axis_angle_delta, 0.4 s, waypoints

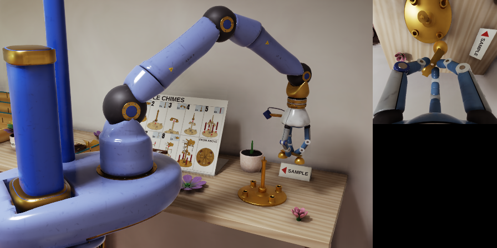R 614 -69 165, 0 1 -100, 99 11 0, 13, tips 0 -20 147, 10 7 145, -10 7 146. Base. Camera -344 -932 598, 52 81 -27, 85 -53 1

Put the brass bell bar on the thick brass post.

position: -5.3 4.7 1.6; rotation: 0.00 0.01 1.00 27.1; gripper: 0.0; thumb: 0.0 0.7 -0.2; index: -0.2 -0.5 -0.2; middle: 0.2 -0.5 -0.2
